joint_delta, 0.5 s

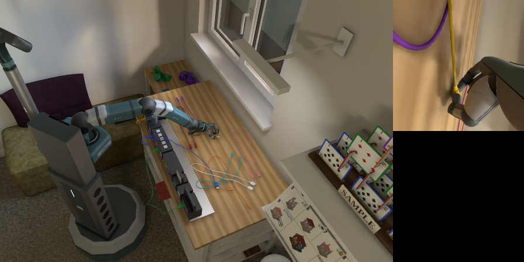R joints 44 80 57 -13 -59, 610 -562 787, -1 -71 -70, 100 -1 0, 1, tips 17 35 107, 19 56 108, 7 45 63. Torso joints 671. Base. Camera -676 -974 2351, 61 27 -75, 44 -90 4

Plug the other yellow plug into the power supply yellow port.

R481346657516486499t502514492i503486491m500500500 B500500500
